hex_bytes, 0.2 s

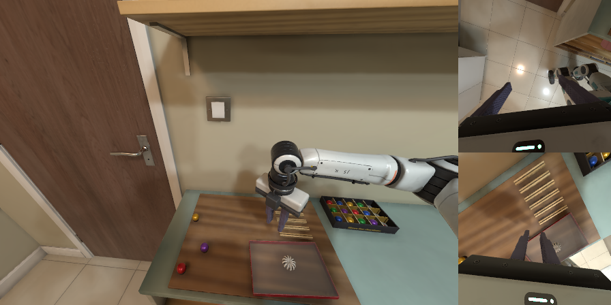R 148 439 311, 8 99 7, 70 -1 -71, 30. L -445 335 -47, 0 100 0, 93 0 36, 128. Base. Head -21 30. Camera 530, 0 50 87, 100 0 0

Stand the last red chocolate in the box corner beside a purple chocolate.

5E26FD7C78097DC835C4B800800800800800800000800800800800800
